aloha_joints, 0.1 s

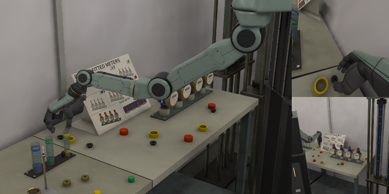R joints 29 48 48 16 -62 -27, 793 -321 52, 1 0 -100, 100 -9 1, 41, tips 20 26 149, 31 86 150, 8 87 149, -13 48 80. Torso joints 650. Base. Camera 753 1593 941, -17 -92 -37, -98 18 0
[0.510, 0.842, 0.832, 0.282, -1.074, -0.475, 0.36, 0.020, 0.026, 0.149, 0.031, 0.086, 0.150, 0.008, 0.087, 0.149, -0.013, 0.048, 0.080, 0.650, 0.000, 0.000, 0.000]

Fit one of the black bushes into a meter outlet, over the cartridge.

[0.510, 0.844, 0.785, 0.289, -1.032, -0.489, 0.36, 0.020, 0.026, 0.149, 0.031, 0.086, 0.150, 0.008, 0.086, 0.150, -0.013, 0.048, 0.080, 0.650, 0.000, 0.000, 0.000]
